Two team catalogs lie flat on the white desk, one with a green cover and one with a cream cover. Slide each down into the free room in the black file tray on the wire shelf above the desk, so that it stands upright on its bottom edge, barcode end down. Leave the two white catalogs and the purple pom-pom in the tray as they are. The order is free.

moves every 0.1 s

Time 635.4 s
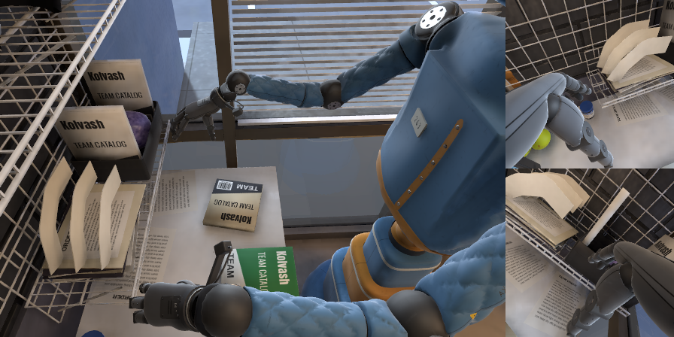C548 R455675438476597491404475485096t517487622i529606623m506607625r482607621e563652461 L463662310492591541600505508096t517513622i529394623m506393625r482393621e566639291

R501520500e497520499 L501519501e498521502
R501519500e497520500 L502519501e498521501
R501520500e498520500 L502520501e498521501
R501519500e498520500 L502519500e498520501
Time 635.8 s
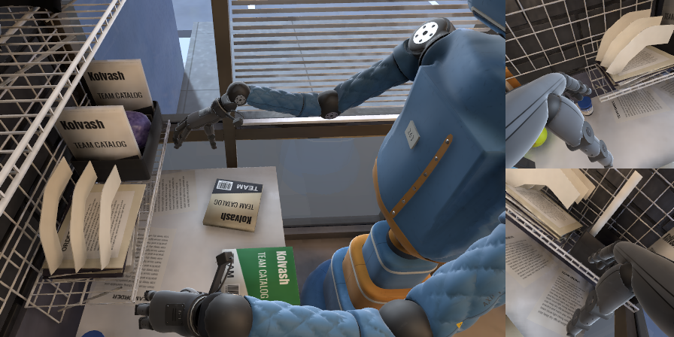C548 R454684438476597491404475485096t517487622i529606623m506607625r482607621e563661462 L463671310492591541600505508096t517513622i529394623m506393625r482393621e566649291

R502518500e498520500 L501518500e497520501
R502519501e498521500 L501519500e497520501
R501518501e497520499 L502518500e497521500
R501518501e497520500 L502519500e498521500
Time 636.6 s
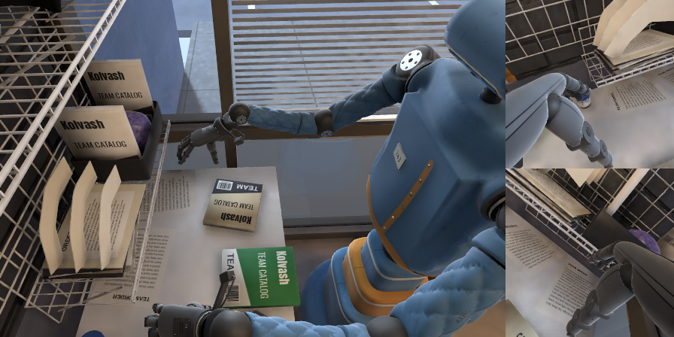C548 R455701438476597491404475485096t517487622i529606623m506607625r482607621e563681462 L463688310492591541600505508096t517513622i529394623m506393625r482393621e566669290

R501518501e497521500 L502518500e497522500
R501519500e497521500 L501519500e497522500
R501519500e497521500 L501518500e497521500
R501518500e497521500 L501518501e497521500
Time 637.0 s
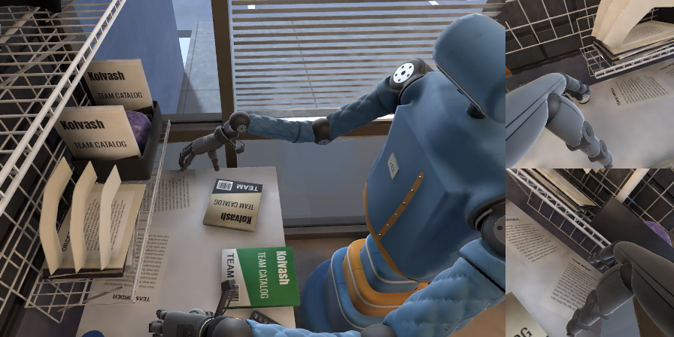C548 R454711438476597491404475485096t517487622i529606623m506607625r482607621e562691463 L463698310492591541600505508096t517513622i529394623m506393625r482393621e565679289

R502518500e497521501 L502519501e497522500
R502519500e497521501 L502519501e497522500
R501517500e497521500 L501516500e497521499
R501513500e495520501 L501513500e496520499
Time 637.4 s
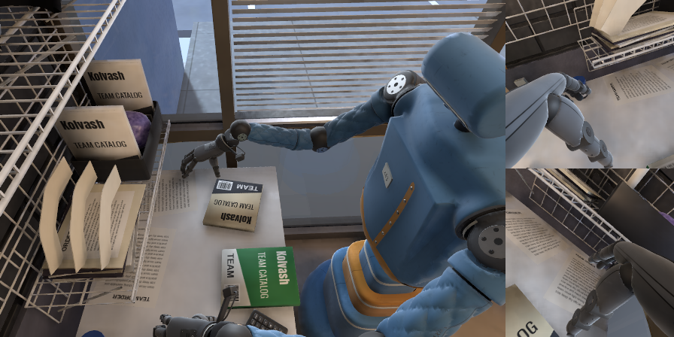C548 R455720438476597491404475485096t517487622i529606623m506607625r482607621e562701463 L463706310492591541600505508096t517513622i529394623m506393625r482393621e565690289

R501509500e496517501 L501509500e496517499
R501506500e497511500 L501506500e497511500
R501502501e498504500 L502502501e498505501
hold
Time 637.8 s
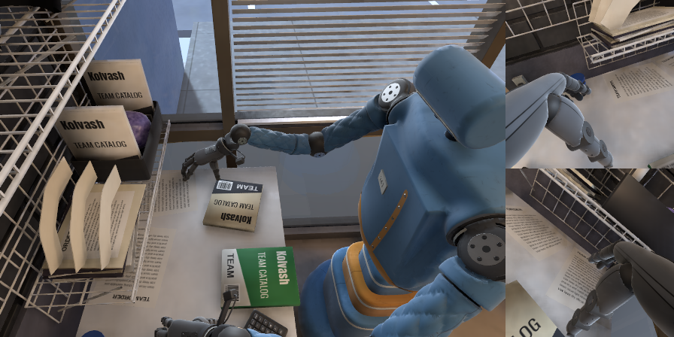C548 R455723438476597491404475485096t517487622i529606623m506607625r482607621e561707464 L463710310492591541600505508096t517513622i529394623m506393625r482393621e564695288

hold
L501500500
hold
hold
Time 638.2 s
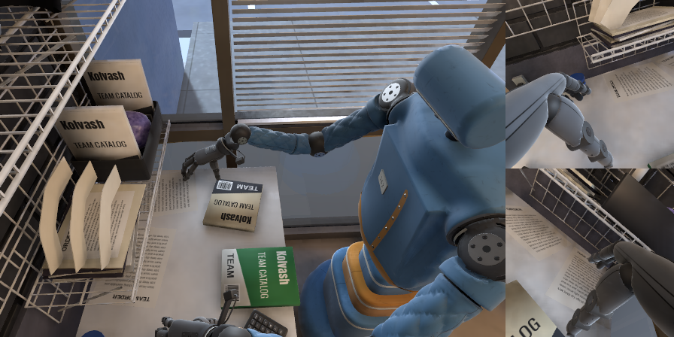C548 R455723438476597491404475485096t517487622i529606623m506607625r482607621e561706464 L463710310492591541600505508096t517513622i529394623m506393625r482393621e564695288

R487504484500500504500
R473510469500499507500e483489485
R470513465500499508500e480483490
R473513470500500508500e482485485 L501499500
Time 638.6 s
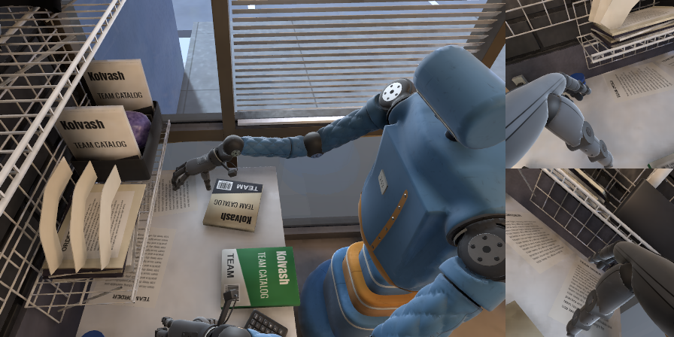C548 R445727428469595491407468484096t517487622i529606623m506607625r482607621e556703460 L463710310492591541600505508096t517513622i529394623m506393625r482393621e564695288

R479515475499499508500
R486519480499498508500
R495524488500498507500
R503528495501498506500
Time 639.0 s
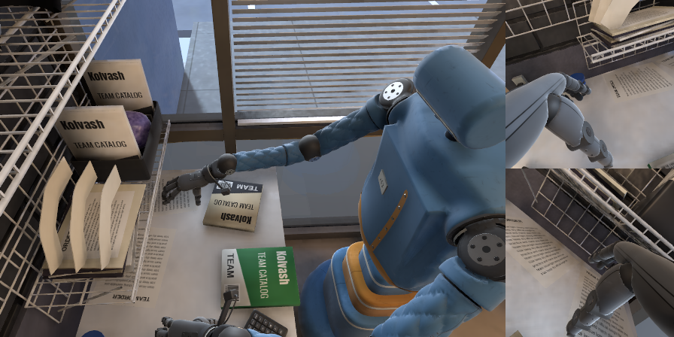C548 R438736419459591490411458482096t517487622i529606623m506607625r482607621e553701453 L463710310492591541600505508096t517513622i529394623m506393625r482393621e564695288

R507525499501498505500
R510517498500497504500
R516510495500497503500
R521505493500497501500
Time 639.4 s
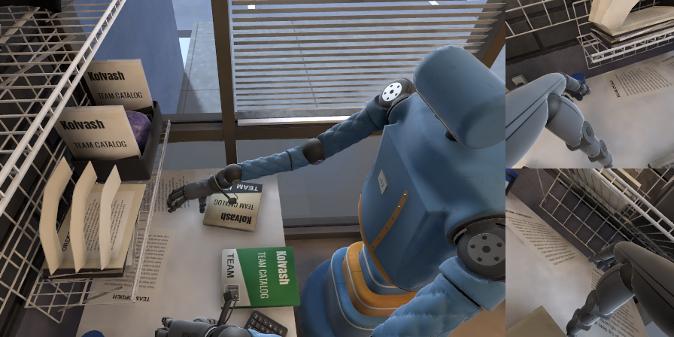C548 R441744418455588489414453479096t517487622i529606623m506607625r482607621e558706453 L463710310492591541600505508096t517513622i529394623m506393625r482393621e564695288

R523501491500497500500
R524500489500497500500
R524500489500497500500
R523500490t500498499
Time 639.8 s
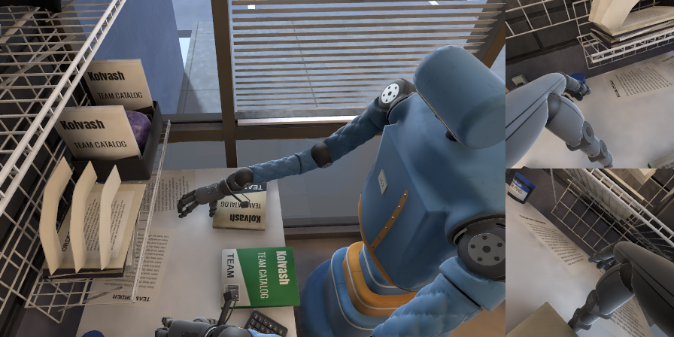C548 R452745413454588487416453474096t517488622i529606623m506607625r482607621e566712455 L463710310492591541600505508096t517513622i529394623m506393625r482393621e564695288

R524500490500498500500
R524499490500497500500
R524499492t501497499
R525499493501498499500e513507508
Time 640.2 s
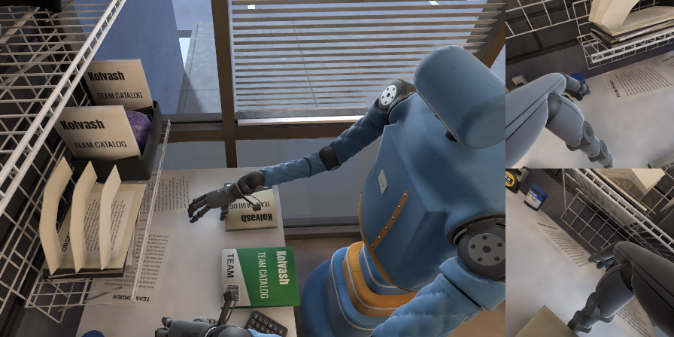C548 R460745409455588486417453472096t517488622i529606623m506607625r482607621e574717456 L463710310492591541600505508096t517513622i529394623m506393625r482393621e564695288

R525499493501497499500e511504513
R524499493501497500500e512504511
R525499493501497500500
R526499494501497500500t500498499
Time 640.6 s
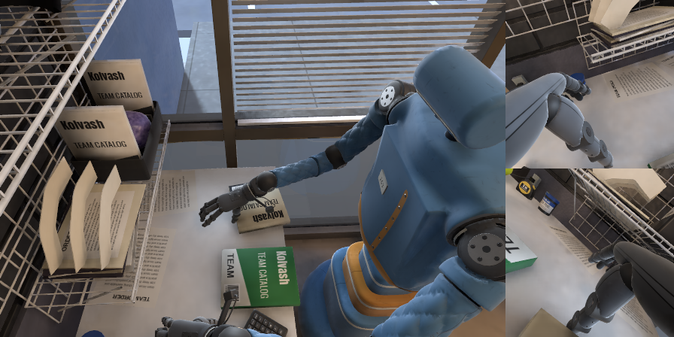C548 R473745406456589485418454467096t517487622i529606623m506607625r482607621e580720461 L463710310492591541600505508096t517513622i529394623m506393625r482393621e564695288

R526499495500497501500
R526499496501496501500
R526499496501496501500
R526499496501496502500t500500499
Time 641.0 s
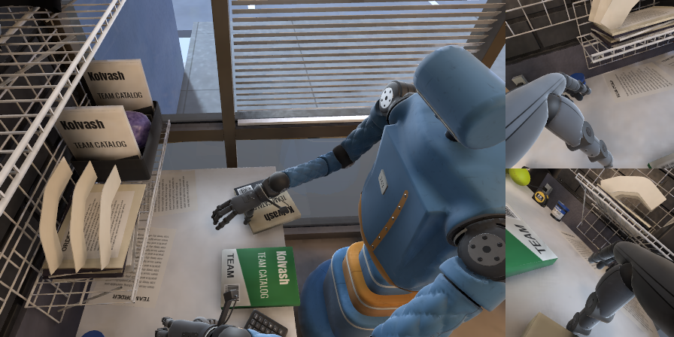C548 R484745403455588484420453462096t517487621i529606623m506607625r482607621e588722464 L463710310492591541600505508096t517513622i529394623m506393625r482393621e564695288

R521498496501495503500t500501500
R515497497500494504500t500501500
R506492496500494506500t500502501
R500485495500494507500t500502501
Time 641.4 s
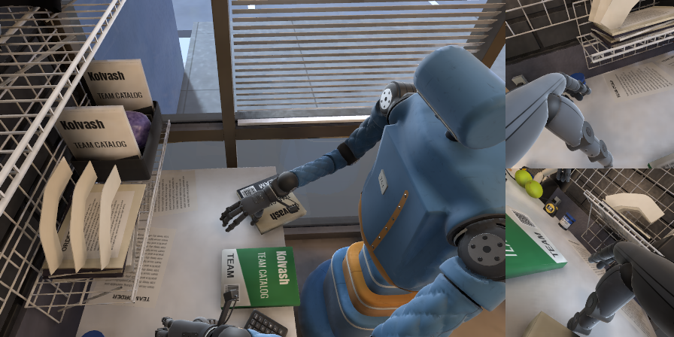C548 R490744402452586482426449456096t517490622i529606623m506607625r482607621e593722468 L463710310492591541600505508096t517513622i529394623m506393625r482393621e564695288

R502472496500493507500t500500501
R506465499500493507500t500498500
R506475501t500497500
R503491500
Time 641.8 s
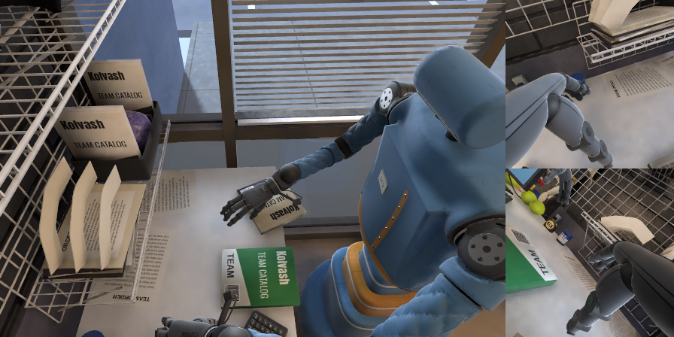C548 R491732400445581477436442449096t517488622i529606623m506607625r482607621e590720474 L463710310492591541600505508096t517513622i529394623m506393625r482393621e564695288

Rt500499500
hold
R503499500500499501500t500504501i500498501m500497500r500497500
R516497495499496504500t500510502i499492501m500492500r501492500
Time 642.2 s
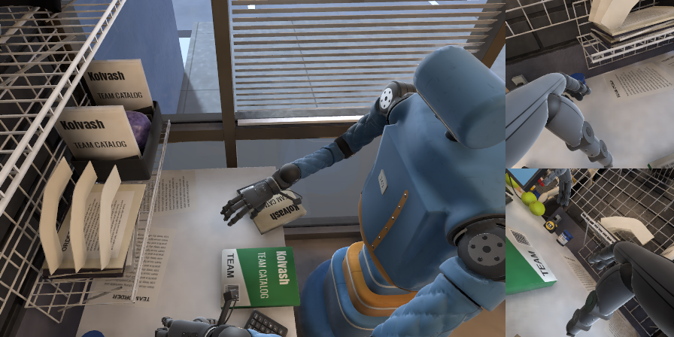C548 R491732400445580477437442449096t517488622i529606624m506606625r482606621e590719475 L463710310492591541600505508096t517513622i529394623m506393625r482393621e564695288

R531497490497492506500t500511501i499489501m500488500r501488500
R543504488495491507500t500513500i499488500m500488500r501488500
R548512488494491508500t500512500i499489500m500488500r501488500
R551517491493491509500t499512500i499488500m500488500r501488500
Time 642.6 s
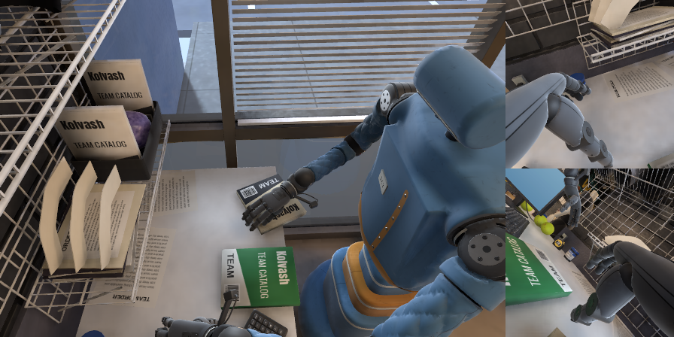C548 R508734395441572464450432446070t517504623i528590625m506591625r483591621e604720479 L463710310492591541600505508096t517513622i529394623m506393625r482393621e564695288

R552519497491492510500i500495500m500490500r500495500
R552520503489493510500t500505500i500495500m500495500r500495500
R551520509488494511500t500504500i500498500m500499500
R549520516487495512500t501515498i499491499m500497499r500497500
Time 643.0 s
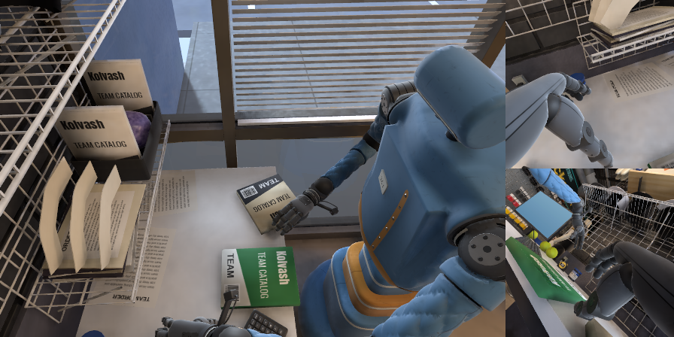C548 R531742395435556448467418453053t517513624i527583625m506582625r484583621e623718483 L463710310492591541600505508096t517513622i529394623m506393625r482393621e564695288

R547519521486496512500t500502500i500498500m500499500
R545518526485497511500t500496500m500499500
R543517531485498511500
R536515538485500511500
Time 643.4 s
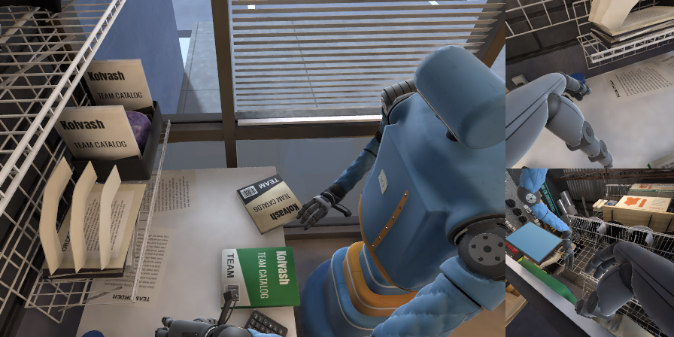C548 R551749406431531435485405472050t517514623i527580625m506581624r484582621e634715485 L463710310492591541600505508096t517513622i529394623m506393625r482393621e564695288

R528512544484500510500
R515510550485501508500
R502508552487502507500
R488506547490502506500
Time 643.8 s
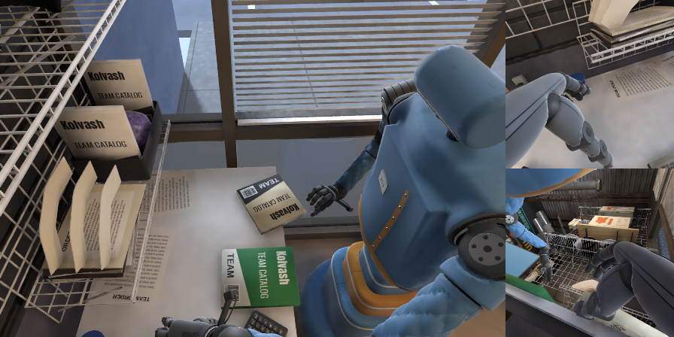C548 R559753425427509432496400491051t517513623i527580625m506581624r484581621e632716485 L463710310492591541600505508096t517513622i529394623m506393625r482393621e564695288

R479505538493503504500
R483502521
R493499507
hold
